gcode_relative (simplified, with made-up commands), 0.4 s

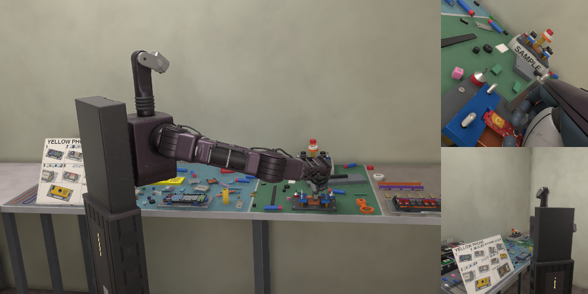R 582 -267 34, 11 13 -99, 71 69 17, 8, tips 14 21 90, 16 46 92, 5 37 57, -8 35 50, -18 34 45. Base. Camera -566 -1380 669, 53 81 -26, 82 -56 -5

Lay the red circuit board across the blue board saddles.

G91 G1 X0.0 Y0.0 Z0.0 A0.0 B0.0 C0.0 S12.7
M100 (thumb) -0.2 -6.0 1.8
M100 (index) -0.7 7.3 2.2
